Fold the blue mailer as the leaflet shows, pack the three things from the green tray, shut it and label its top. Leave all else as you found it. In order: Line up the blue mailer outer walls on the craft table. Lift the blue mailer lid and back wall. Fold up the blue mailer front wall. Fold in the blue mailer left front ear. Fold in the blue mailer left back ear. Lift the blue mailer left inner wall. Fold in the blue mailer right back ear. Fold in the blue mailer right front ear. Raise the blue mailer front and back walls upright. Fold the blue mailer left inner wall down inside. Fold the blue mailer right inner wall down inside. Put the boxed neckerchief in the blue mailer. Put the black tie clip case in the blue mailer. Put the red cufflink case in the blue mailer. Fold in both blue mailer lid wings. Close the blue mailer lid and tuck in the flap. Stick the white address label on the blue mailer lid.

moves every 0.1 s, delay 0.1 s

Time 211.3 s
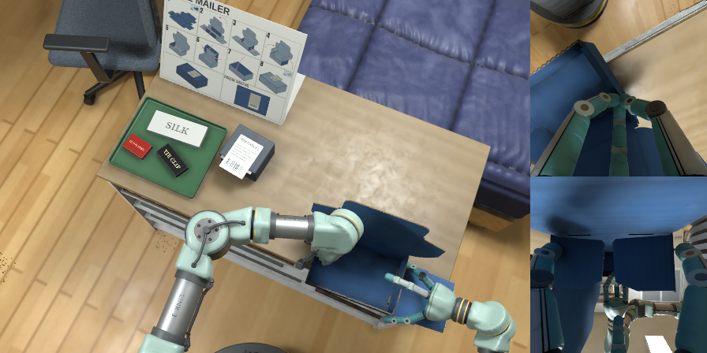C570 R576811283417541538445455430142t500413643i576544644m424543644e606792193 L529805307492600504407491536000t500508647i506498646m494498647e463745302

L496512501
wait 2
R504496498 L497504500t500495498
R511493495m501500500 L498496500
R520489490t500506502i493496503m507496503 L503489498
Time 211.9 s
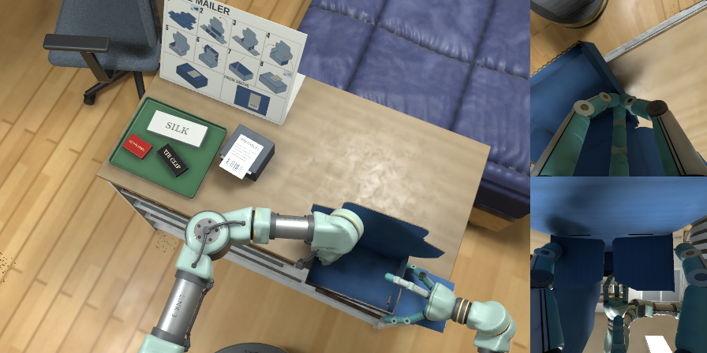C570 R576811283417541538445455430142t500413643i576544644m424543644e606792193 L529805307492600504407491536000t500509647i507498646m494498647e463745302

R524486487t500513504i484491506m516491506 L510485495499500499500m505501497
R521488485t500503502i497498502m502499502 L517491490498500495500t500496498
R515492485t500502502i497498502m507496503 L521504488496500491500
R510497487499500500500t500509504i488493504m517491504 L523516487494500488500i495502497
